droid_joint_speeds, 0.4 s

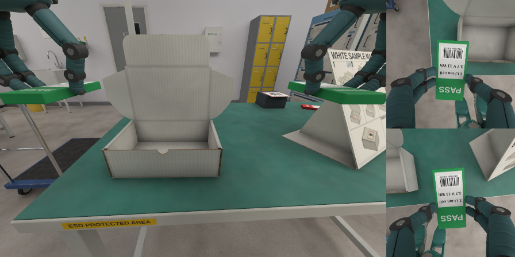R joints 124 79 -104 124 -79 70 -24, 422 -218 207, 14 -1 -99, -1 -100 0, 51, tips 0 -34 145, 12 34 146, -12 34 146. L joints 118 78 -96 123 -80 74 -23, 420 212 208, 13 0 -99, -1 -100 0, 51, tips 0 34 145, 12 -33 146, -12 -33 146. Torso joints 462. Base. Head 0 26. Camera 199 0 241, 90 0 -44, 0 -100 0

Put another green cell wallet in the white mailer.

[0.00, 0.00, 0.00, 0.00, 0.00, 0.00, 0.01, 0.72, 0.000, 0.000, 0.000, 0.000, 0.000, 0.000, 0.000, 0.000, 0.000, 0.00, 0.01, 0.00, 0.00, 0.00, 0.00, 0.00, 0.71, 0.000, 0.000, 0.000, 0.000, 0.000, 0.000, 0.000, 0.000, 0.000, 0.000, -0.001, 0.062, -0.001, 0.00, 0.00]
